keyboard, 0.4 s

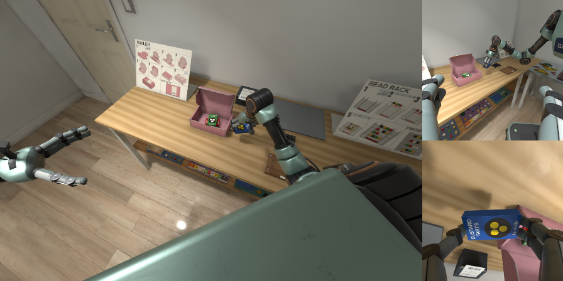R 158 561 476, -4 95 31, -99 0 -11, 79, tips 0 -49 145, 12 47 146, -12 46 147. L -344 346 199, 89 21 40, 41 -1 -91, 126, tips 0 84 140, 12 -83 141, -12 -83 141. Base. Head -22 55. Camera 672, 0 82 57, 100 0 0

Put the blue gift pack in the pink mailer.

R> a3 s1 q1 x15
